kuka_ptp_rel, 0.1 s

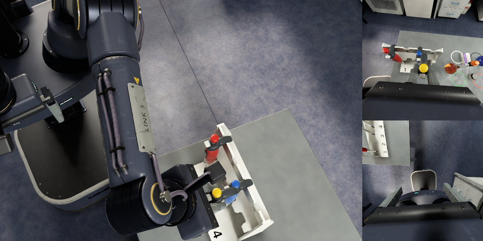R joints -25 24 25 82 -23 92 52, 377 -8 380, 0 0 -100, 0 -100 0, 110. L joints -18 51 -4 48 -51 93 100, 627 233 301, 7 57 -82, 99 -13 -1, 23. Torso joints 531. Camera 727 108 1003, -35 19 -92, 48 87 0

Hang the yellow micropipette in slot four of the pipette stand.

L: PTP_REL {A1 1.14, A2 2.20, A3 -0.19, A4 -3.59, A5 0.03, A6 -0.05, A7 -1.73}
L: GRIP(13.0)
